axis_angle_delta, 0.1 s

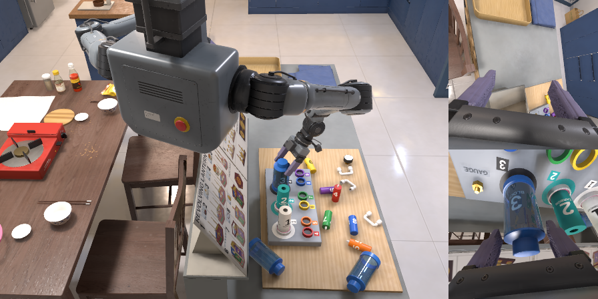R 366 -214 169, -42 39 -82, -68 -73 0, 78. L 614 247 458, 55 -33 -76, 5 -90 43, 94. Base. Camera -821 -551 1304, 68 34 -65, 43 -90 -2

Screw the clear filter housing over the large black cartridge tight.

right position: 0.6 -0.7 2.6; rotation: -0.08 -0.70 0.71 2.8
left position: 0.1 0.0 0.0
base: 0.0 0.0 0.0
